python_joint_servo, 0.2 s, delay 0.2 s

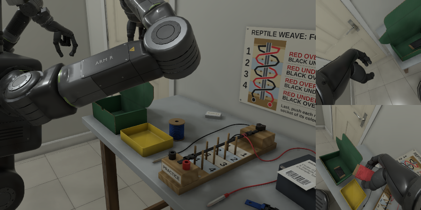R joints 130 53 -77 114 98 -88 54, 436 -163 311, -3 12 -99, 97 23 0, 45, tips 15 15 124, 24 74 125, 6 75 125, -10 43 56, -22 42 51. L joints 100 61 -43 125 87 -106 50, 406 244 261, 0 0 -100, -98 17 0, 28, tips 15 -26 124, 23 -68 125, 7 -69 126, -10 -40 66, -22 -39 60. Torso joints 181. Base. Camera -178 -810 440, 69 63 -34, 67 -74 -1
right.servo_j([2.275, 0.927, -1.339, 1.982, 1.709, -1.534, 0.939])
right.gripper.move(0.045)
right.move_thumb(0.015, 0.015, 0.124)
right.move_index(0.024, 0.074, 0.125)
right.move_middle(0.006, 0.075, 0.125)
right.move_ring(-0.010, 0.043, 0.056)
right.move_little(-0.022, 0.042, 0.051)
left.servo_j([1.742, 1.060, -0.751, 2.186, 1.526, -1.849, 0.864])
left.gripper.move(0.028)
left.move_thumb(0.015, -0.026, 0.124)
left.move_index(0.023, -0.068, 0.125)
left.move_middle(0.007, -0.069, 0.126)
left.move_ring(-0.010, -0.040, 0.066)
left.move_little(-0.022, -0.039, 0.060)
torso.move(0.181)
base.move(0.000, 0.000, 0.000)

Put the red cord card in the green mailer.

right.servo_j([2.348, 0.769, -1.394, 2.143, 1.642, -1.655, 1.496])
right.gripper.move(0.030)
right.move_thumb(0.015, 0.030, 0.122)
right.move_index(0.023, 0.066, 0.124)
right.move_middle(0.006, 0.067, 0.123)
right.move_ring(-0.010, 0.043, 0.055)
left.servo_j([1.742, 1.060, -0.752, 2.185, 1.525, -1.849, 0.864])
left.move_thumb(0.015, -0.025, 0.124)
left.move_index(0.023, -0.069, 0.125)
left.move_middle(0.007, -0.069, 0.125)
left.move_little(-0.021, -0.039, 0.060)
